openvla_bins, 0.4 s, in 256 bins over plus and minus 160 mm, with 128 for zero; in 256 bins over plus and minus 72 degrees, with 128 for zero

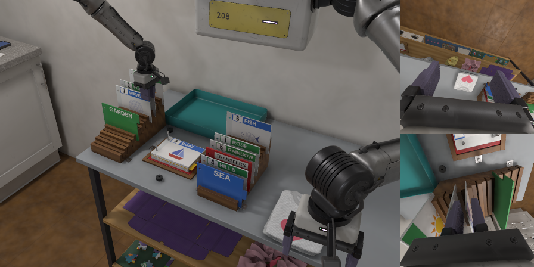R -202 -148 1501, -1 84 55, -52 46 -72, 18. L 205 207 674, 0 82 57, -92 -23 33, 94. Base. Camera 943, 0 -82 -57

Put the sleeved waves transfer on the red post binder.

124 131 133 130 129 127 49 128 128 128 128 128 128 255 128 128 128
